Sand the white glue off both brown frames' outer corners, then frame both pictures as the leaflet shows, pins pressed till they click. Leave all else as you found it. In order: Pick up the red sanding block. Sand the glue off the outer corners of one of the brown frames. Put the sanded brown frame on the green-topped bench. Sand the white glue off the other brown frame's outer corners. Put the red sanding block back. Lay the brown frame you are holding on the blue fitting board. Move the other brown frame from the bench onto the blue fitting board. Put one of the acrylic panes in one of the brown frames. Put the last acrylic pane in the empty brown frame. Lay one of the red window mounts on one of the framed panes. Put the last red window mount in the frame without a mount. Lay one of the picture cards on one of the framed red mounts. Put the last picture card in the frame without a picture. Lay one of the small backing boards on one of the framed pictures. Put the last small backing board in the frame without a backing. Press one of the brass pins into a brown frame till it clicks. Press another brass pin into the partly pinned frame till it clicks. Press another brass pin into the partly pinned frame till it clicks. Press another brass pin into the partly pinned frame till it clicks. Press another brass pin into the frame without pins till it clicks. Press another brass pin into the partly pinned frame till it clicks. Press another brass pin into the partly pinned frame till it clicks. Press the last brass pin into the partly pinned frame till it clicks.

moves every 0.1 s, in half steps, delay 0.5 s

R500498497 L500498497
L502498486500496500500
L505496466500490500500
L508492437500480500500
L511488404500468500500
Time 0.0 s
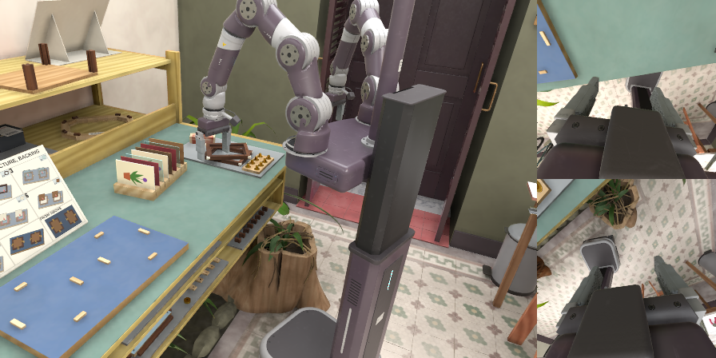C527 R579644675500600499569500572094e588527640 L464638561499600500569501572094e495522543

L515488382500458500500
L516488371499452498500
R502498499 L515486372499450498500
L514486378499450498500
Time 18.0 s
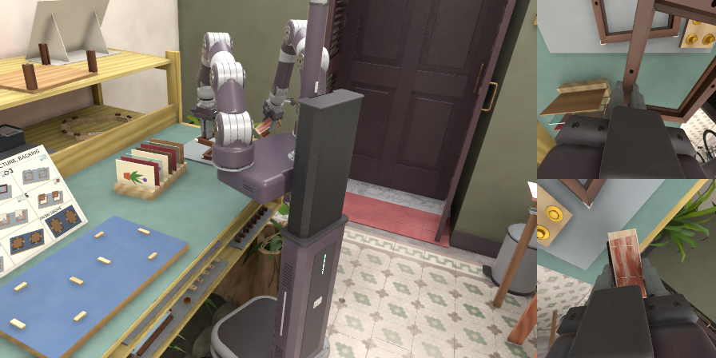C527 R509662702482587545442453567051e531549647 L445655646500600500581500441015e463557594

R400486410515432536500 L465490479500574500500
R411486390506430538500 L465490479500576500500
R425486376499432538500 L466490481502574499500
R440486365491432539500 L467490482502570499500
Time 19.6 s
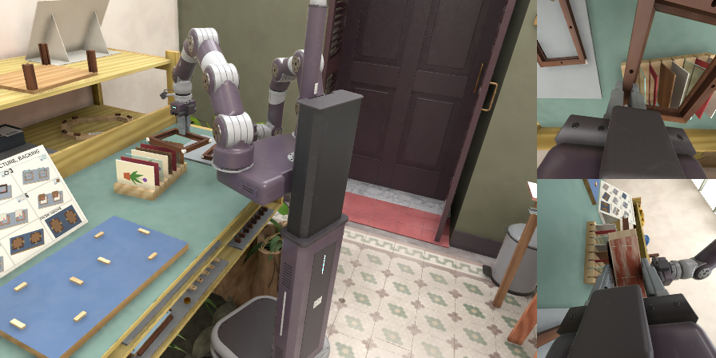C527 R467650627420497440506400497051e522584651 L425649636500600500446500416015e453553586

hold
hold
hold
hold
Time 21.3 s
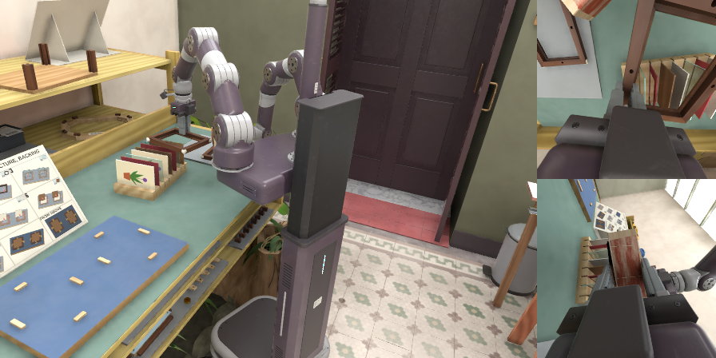C527 R460649625426492433509400502051e515587648 L425649636500600500446500416015e453553586

R491498522
R478498581
R475498601
R486498555
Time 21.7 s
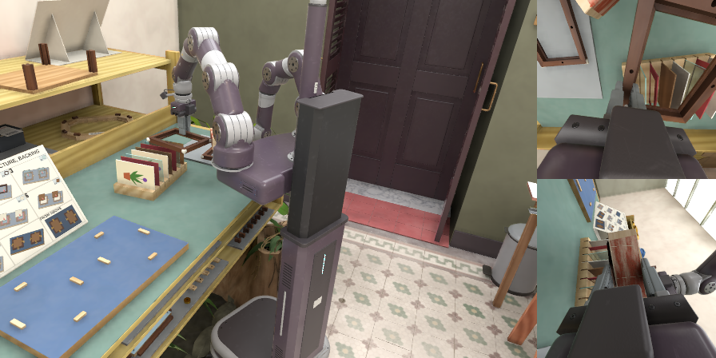C527 R460649618425492434509400501051e514587647 L425649636500600500446500416015e453553586

R503498473
R512496416
R518496397
R509498441
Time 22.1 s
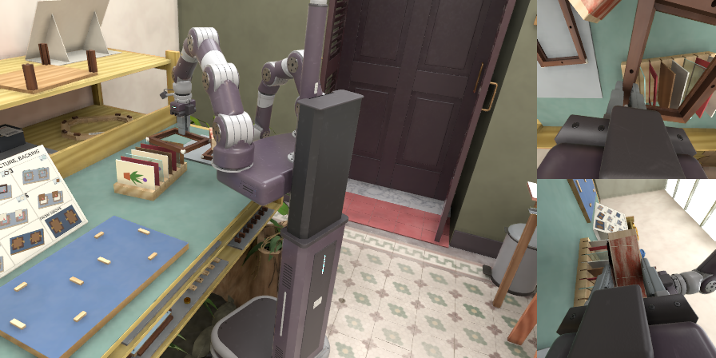C527 R458649624427492432509400502051e513587647 L425649636500600500446500416015e453553586

R491500522
R480498580
R476498598
R485498554500502500500
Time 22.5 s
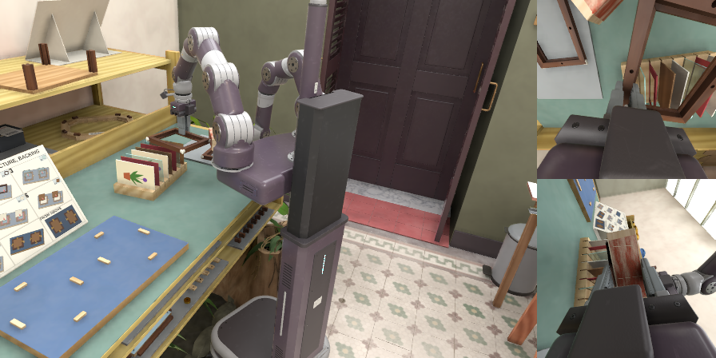C527 R459649618426492434509400501051e513587646 L425649636499600500445500417015e453553586

R503496473
R512496416
R518496397
R509498441
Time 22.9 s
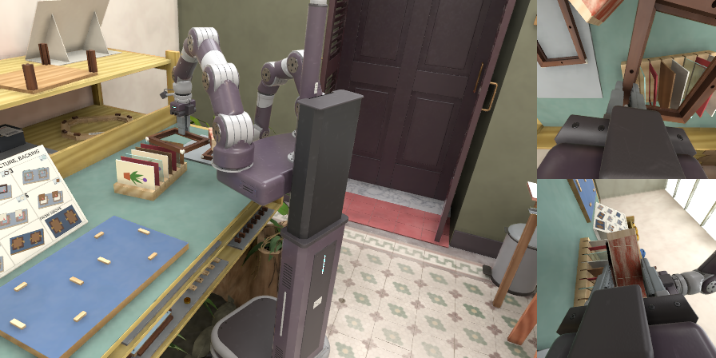C527 R458649624427492433509400502051e513587647 L424649636499600500445500416015e453553586

R491498522
R478498578
R474498599
R485496554
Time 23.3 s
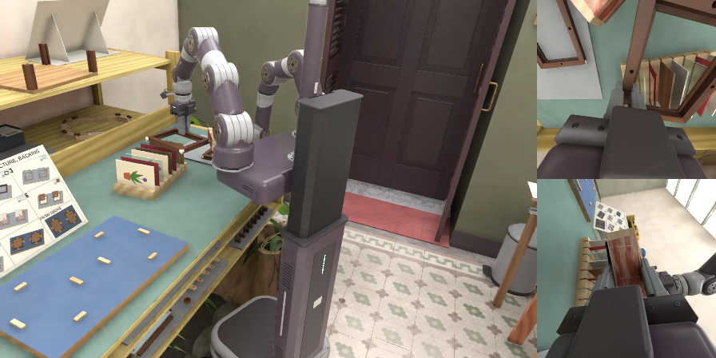C527 R459649618426493434508400501050e513587646 L424649635499600500444499417015e453553586

R503496473
R514496415
R517496395
R507498442
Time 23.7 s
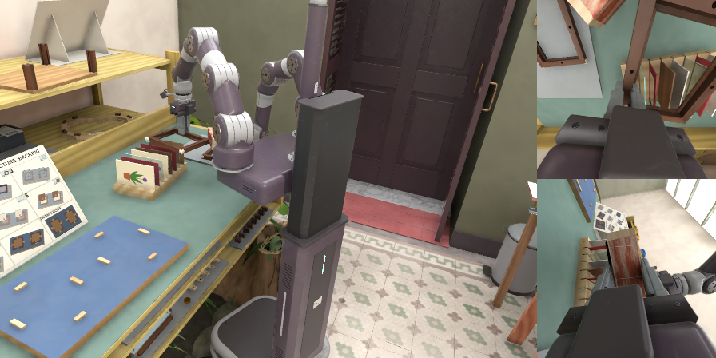C527 R457649624427492433508400502050e513587647 L424649636499600500445500417015e453553586

R490498520
R478498578
R474498599
R485496554
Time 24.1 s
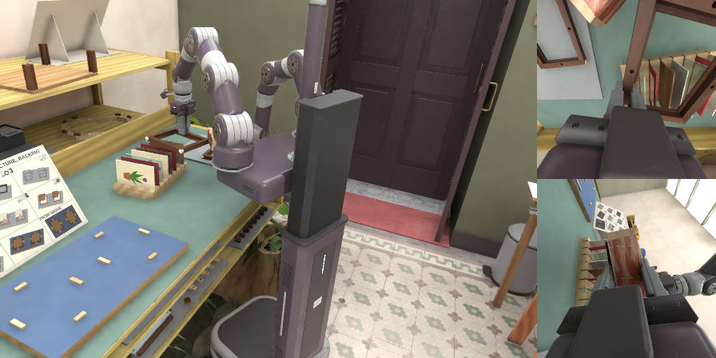C527 R459649618426493434508400501050e513587646 L424649635499600499443499418015e453553586

R503496473
R509496438
R505496456
hold
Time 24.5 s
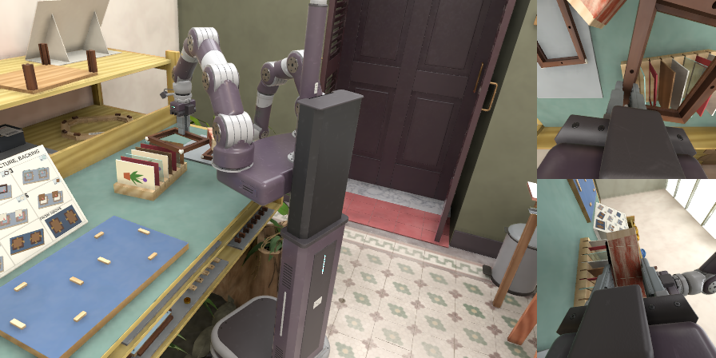C527 R457649624427492433508400502050e513587647 L424649636499600500445500417015e453553586

hold
hold
R512498499 L496498501502480499500
R524496502 L483496498502462499500
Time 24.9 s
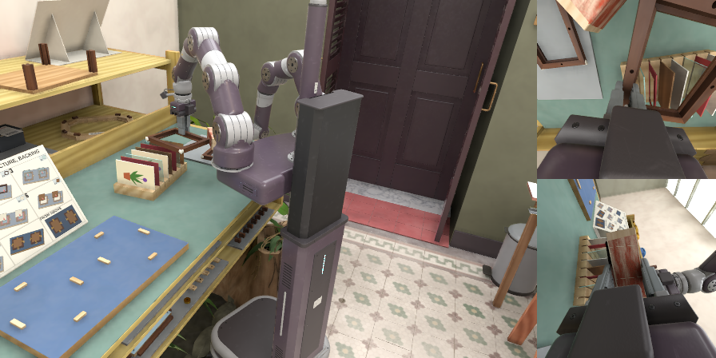C527 R458649621426493433508400501050e513587647 L425649635499600500444499417015e453553586

R516496518 L467498492500442500500
R501498534 L453498487498428501500
R493500540 L449498478498418501500
R491498542 L449498468498412501500
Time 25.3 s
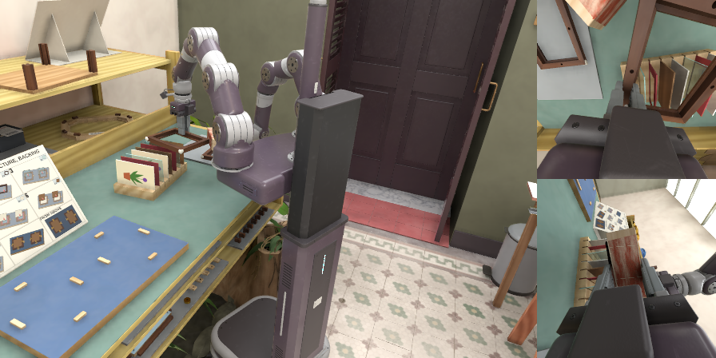C527 R458649621426493433508400502050e513587646 L424649636499600499445499417015e453553587

R491498539 L456498458498410501500
R492498536 L464496452498410501500
R493498538 L472496449498412501500
R492498536 L480498453498422501500
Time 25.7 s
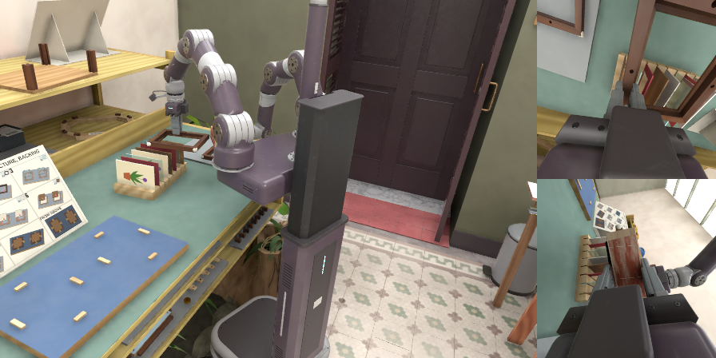C527 R460649626426492433509400502050e515587649 L416649634500600500490500401015e449555586

R487498520 L489498461497440500500
R482496503 L496498471497460500500
R488496497 L498498484500480500500
hold
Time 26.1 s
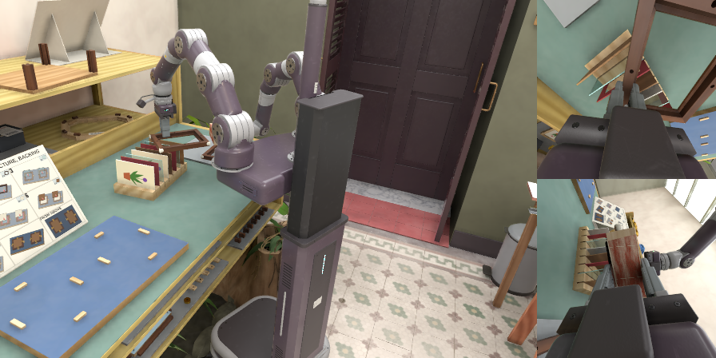C527 R458649635426492433509400502050e515590653 L407649625500600501555501417015e444554582

L503496498499500498500
hold
hold
R503498490 L502498499
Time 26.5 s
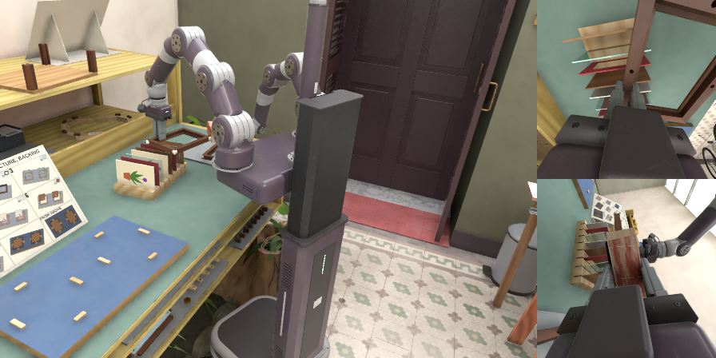C527 R455649639426492433509400502050e514591654 L404649618499600500583500445015e443552577

R507498452501502494500
R512500416503504490500
R514500398503504488500 L503498498502498499500
R514498408503504488500 L506498498
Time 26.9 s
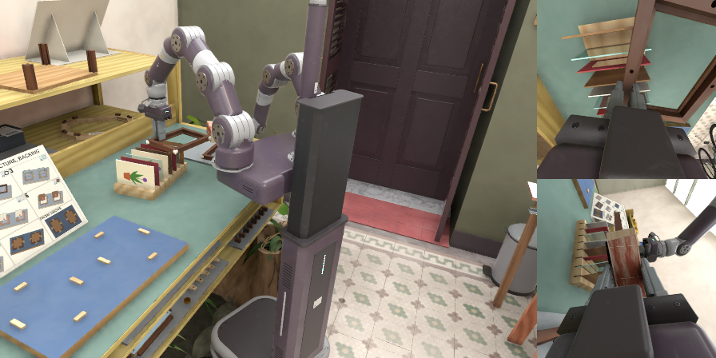C527 R455649639426492433509400502050e514591654 L404649618500600499584500446015e443552577

R501498477
R484500552
R475500593
R476498588
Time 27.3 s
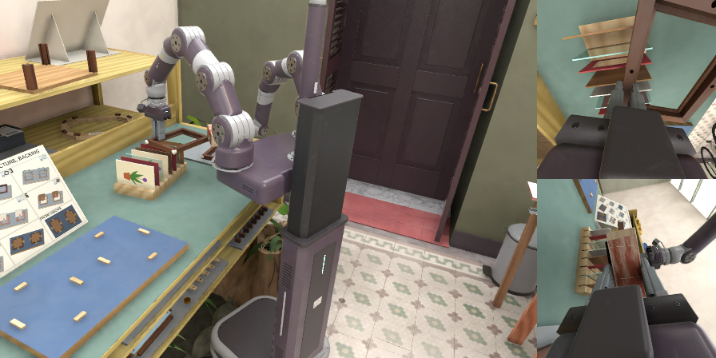C527 R457649628424497435504400500050e514587650 L404649618499600499583500444015e443552577

R494498515
R510496440
R518496400
R514498408
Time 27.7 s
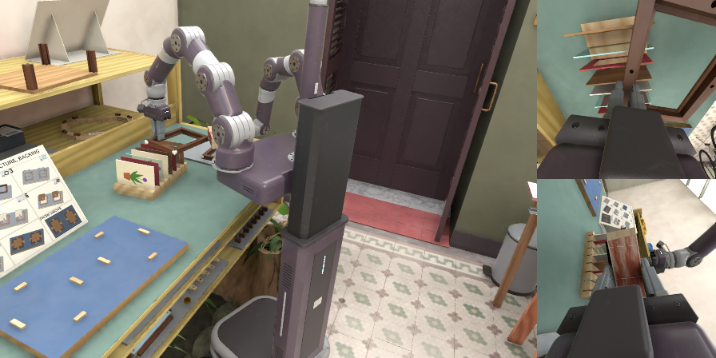C527 R457649628424501435500400499050e515583647 L404649618499600500584501446015e443552577

R499500478
R482500556
R475498593
R479498585
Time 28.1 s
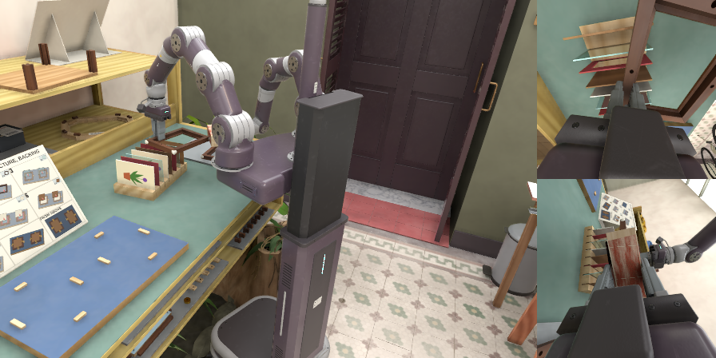C527 R457649628423501436499400499050e515584649 L404649618499600499583500444015e443552577

R494498512
R509496438
R516496401
R514498408
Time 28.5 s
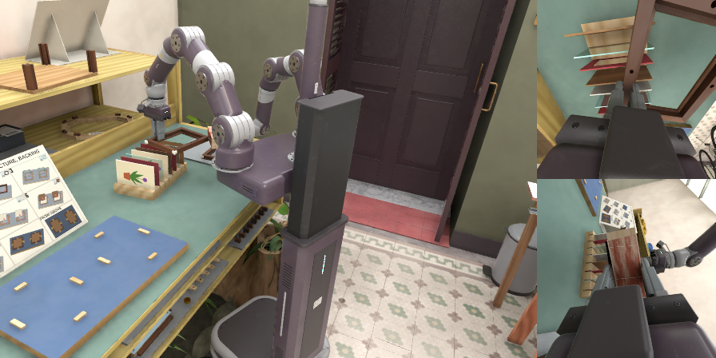C527 R457649628424501435499400499050e515583647 L404649618499600500584501446015e443552577

R499500478
R482500553
R475498593
R477498587
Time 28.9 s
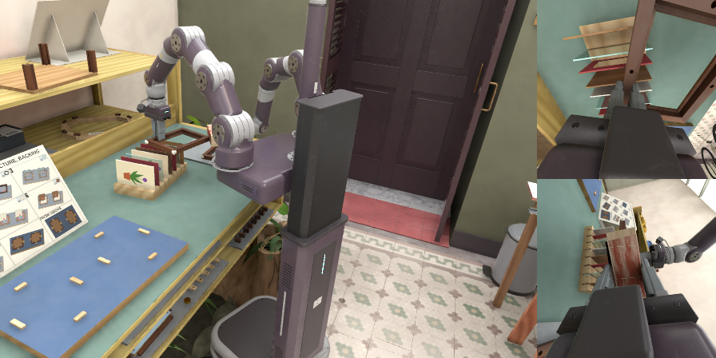C527 R457649628423501436499400499050e515584649 L404649618499600499583500444015e443552577

R494498515
R509498438
R516496401
R514498408
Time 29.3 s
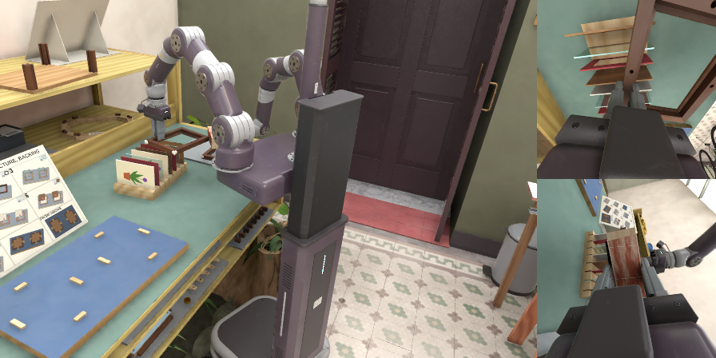C527 R457649628424501435499400500050e514583647 L403649618499600500584501446015e443552577

R499498478
R483498555
R475500593
R477500587
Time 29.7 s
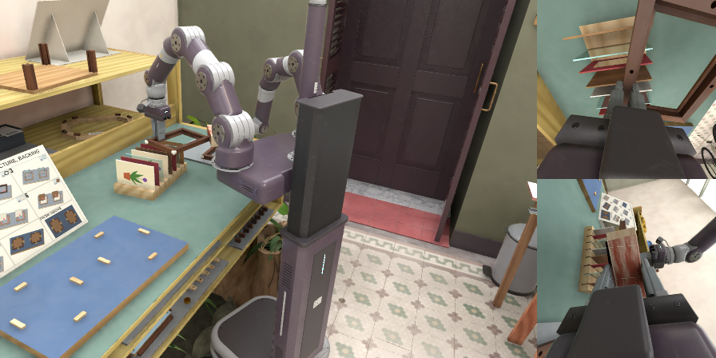C527 R457649628423501436499400499050e515584649 L404649618499600499583501444015e443552577

R494498515
R509496438
R516496401
R514498402
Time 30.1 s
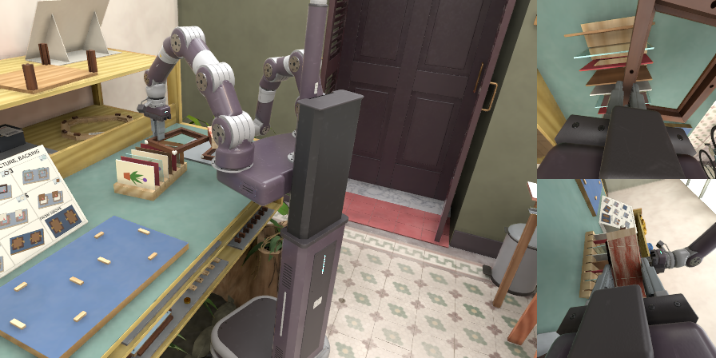C527 R457649628424501435499400499050e515583647 L404649618499600500584501446015e443552577

R506500438
R499500476
hold
hold
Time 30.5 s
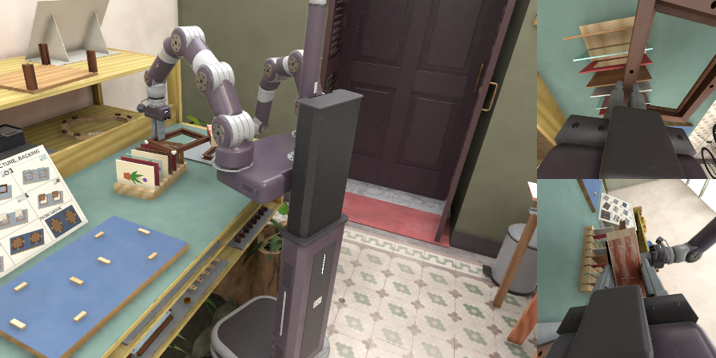C527 R457649628423501436499400499050e515584649 L404649618499600499583501444015e443552577

R508496494 L511498492502478496500
R520496497 L512498479502462496500
R514498512 L513496463500442497500
R503500525 L514496452497426500500
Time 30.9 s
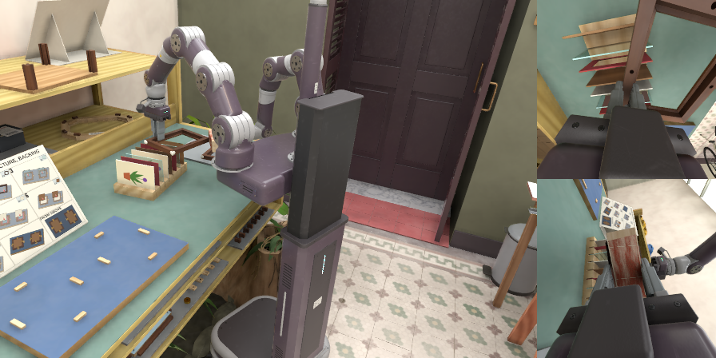C527 R459649618422501437499400499050e514582643 L403649617499600499582501443015e443552577

R495500531 L522498449497416500500
R494498529 L531498447499412498500
R494498529 L540496453499410498500
R494498529 L546496458497410500500
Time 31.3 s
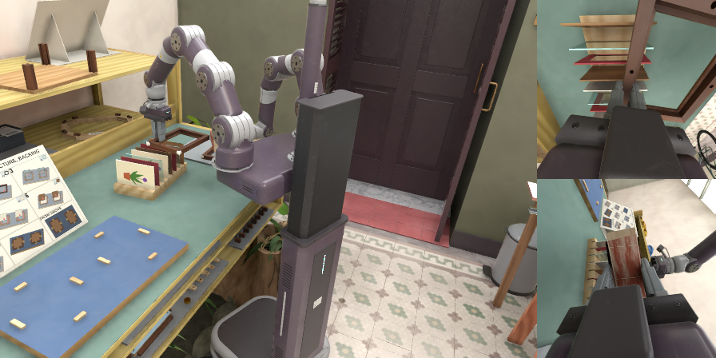C527 R461649618423501436499400499050e515581644 L405649615500600500592500460015e443551576

R496498528 L551496467497414500500
R495498526 L551496477499420498500
R489500516 L542498486499438498500
R484498502 L528498491500458500500
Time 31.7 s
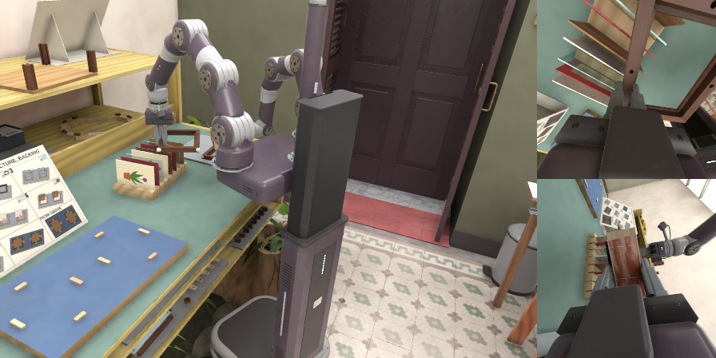C527 R460649625424501436499400499050e516583647 L410649604500600501597500524015e446546570

R486498495 L512496496502480499500
L505498496
hold
hold
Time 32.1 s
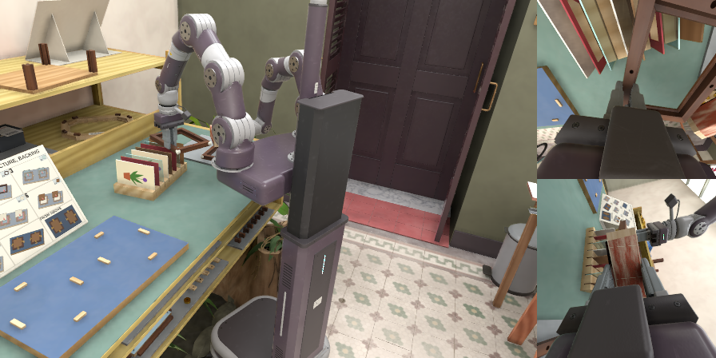C527 R458650631424501436499400499050e516584650 L420649598500600500565501576015e452541566

R501498492
R507498455498506501500
R514498418498508501500
R518498400498510501500
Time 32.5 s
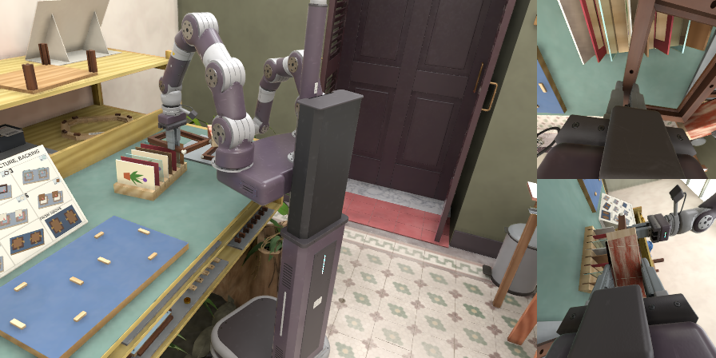C527 R456650631424501435499400499050e515585650 L422649597500600500554500584015e454540565

R515498409498508504500
R499498478
R484500552500500500500
R476498592
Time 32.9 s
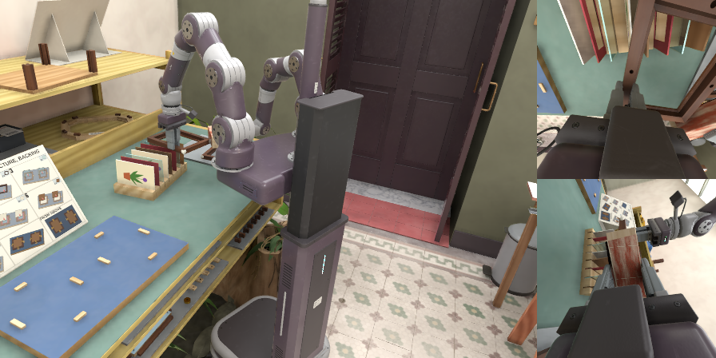C527 R458650625422500437500400500050e515584648 L422649597500600499553501585015e454540565

R479498585
R494498515
R509496438
R516496401
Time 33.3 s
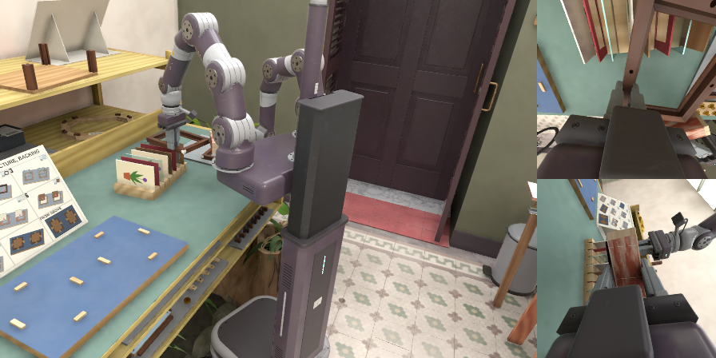C527 R460650615420498441501400501050e514583641 L422649597499600500552500586015e454540565

R514498408
R499498478
R485498554
R478500594
